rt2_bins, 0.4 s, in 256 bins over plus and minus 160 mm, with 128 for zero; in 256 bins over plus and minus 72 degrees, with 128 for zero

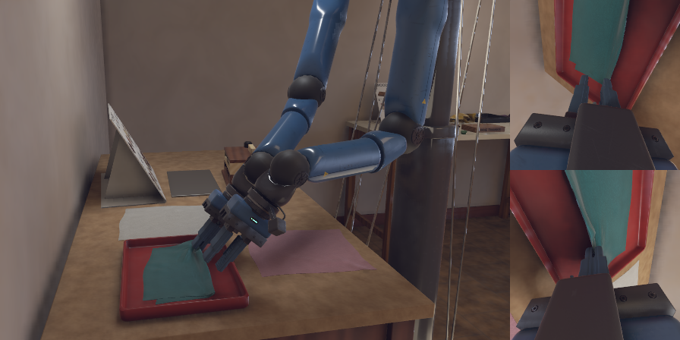R 560 135 29, 64 -4 -77, 76 -5 64, 2. L 561 315 70, 65 -4 -76, -76 5 -65, 22. Base. Camera 745 1163 460, -29 -93 -24, -96 29 1

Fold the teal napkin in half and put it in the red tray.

0 128 128 128 128 128 128 255 132 127 125 128 128 128 255 128 128 128
